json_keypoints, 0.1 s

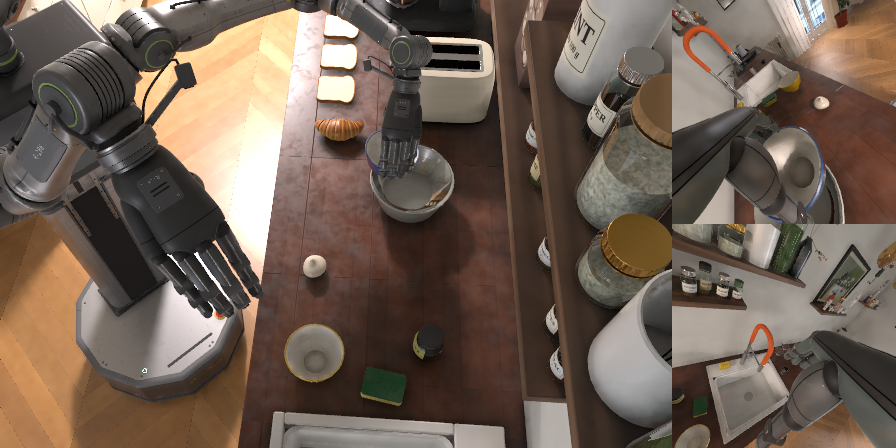R 755 39 766, 9 11 -99, 99 -10 8, 114, tips 18 -13 147, 25 124 148, 5 125 149, -15 125 145, -33 123 122. L 496 620 206, 0 -1 -100, -64 77 -1, 114, tips 18 18 145, 26 -127 147, 5 -126 148, -15 -122 144, -33 -121 123. Camera 1125 -90 1449, -39 33 -86, 66 75 -1
{"right": {"points": [744.1, 24.9, 884.3, 688.4, 45.4, 760.3, 821.5, 31.8, 770.9], "thumb": [17.8, -12.7, 147.0], "index": [25.1, 124.1, 148.4], "middle": [4.7, 124.7, 149.1], "ring": [-14.9, 125.1, 144.7], "little": [-33.4, 123.0, 122.4]}, "left": {"points": [495.5, 621.7, 326.5, 452.6, 672.0, 205.9, 538.5, 568.9, 207.0], "thumb": [18.3, 18.2, 144.9], "index": [25.7, -126.7, 146.8], "middle": [4.8, -125.8, 148.1], "ring": [-14.9, -122.3, 144.2], "little": [-33.4, -121.2, 123.3]}}

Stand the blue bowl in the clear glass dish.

{"right": {"points": [744.4, 24.0, 884.4, 688.6, 44.6, 760.5, 821.7, 31.0, 770.9], "thumb": [17.7, -12.6, 147.0]}, "left": {"points": [526.8, 659.7, 307.6, 484.5, 709.9, 187.6, 568.8, 609.1, 187.6], "thumb": [17.4, 0.8, 148.9], "index": [24.5, -110.9, 151.0], "middle": [5.5, -117.7, 149.3], "ring": [-14.8, -121.9, 144.3], "little": [-33.3, -121.5, 123.7]}}
